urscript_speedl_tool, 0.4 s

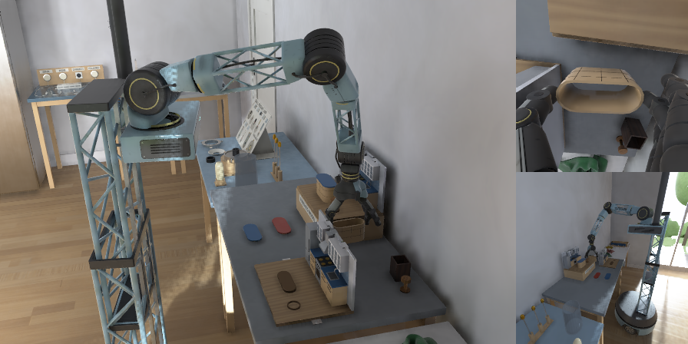R 300 910 1607, 1 100 0, 96 -1 28, 123, tips 0 -76 176, 30 95 177, 0 70 178, -30 101 174. Base. Camera 1046, -1 40 92, 100 3 0

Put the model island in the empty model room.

speedl(in_tool([0.000, -0.006, -0.210, 0.01, 0.01, -0.02]), a=5)
rq_move(75)
set_thumb([0.000, 0.000, 0.000])
set_index([0.000, 0.000, 0.000])
set_middle([0.000, 0.000, 0.000])
set_ring([0.000, 0.000, 0.000])
set_base([0.000, 0.000, 0.000])
